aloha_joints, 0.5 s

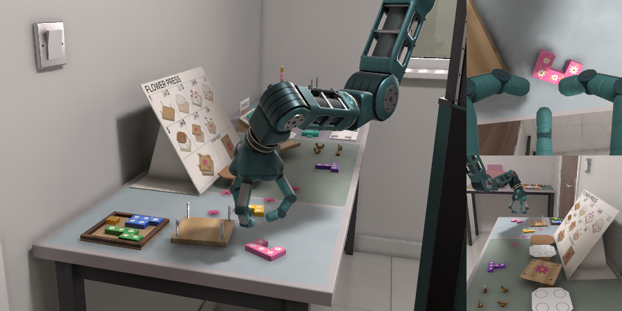R joints -33 23 78 -41 -104 -90, 466 166 59, -1 0 -100, -41 91 0, 36, tips 0 -26 136, 23 13 136, -23 13 137. Torso joints 766. Base. Camera 683 1039 449, -19 -94 -28, -98 19 1
[-0.570, 0.393, 1.355, -0.707, -1.809, -1.576, 0.24, 0.000, -0.026, 0.136, 0.023, 0.013, 0.136, -0.023, 0.013, 0.137, 0.766, 0.000, 0.000, 0.000]

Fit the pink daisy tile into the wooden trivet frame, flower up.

[-0.574, 0.389, 1.273, -0.702, -1.738, -1.511, 0.24, 0.000, -0.026, 0.136, 0.023, 0.013, 0.137, -0.023, 0.013, 0.137, 0.766, 0.000, 0.000, -0.001]
